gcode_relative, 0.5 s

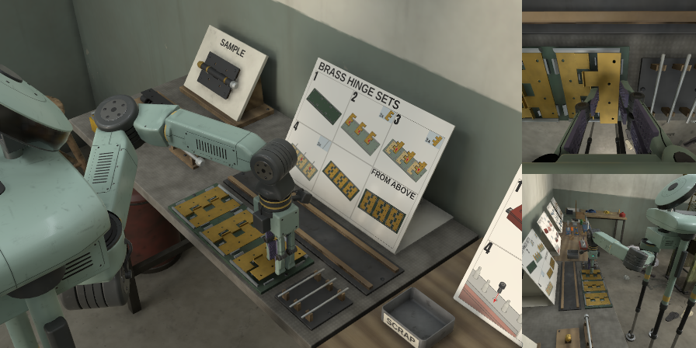R 589 -69 39, 0 0 -100, -3 -100 0, 32. Camera -57 -908 1025, 48 65 -59, 78 -62 -5

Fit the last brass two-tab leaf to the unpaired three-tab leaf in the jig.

G91 G1 X0.1 Y-0.1 Z-6.0 A0.0 B0.0 C0.5 S23.6
